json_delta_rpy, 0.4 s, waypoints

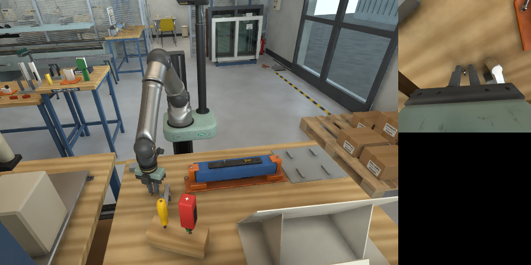R 563 -138 12, 0 0 -100, 43 90 0, 18. Base. Camera 1235 -1 716, -83 8 -54, 12 99 -4

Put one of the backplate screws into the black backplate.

{"arm": {"position": {"x": -0.7, "y": -2.6, "z": 0.0}, "rotation": {"roll": 0.0, "pitch": -0.1, "yaw": 6.2}, "grip": 0.11}}
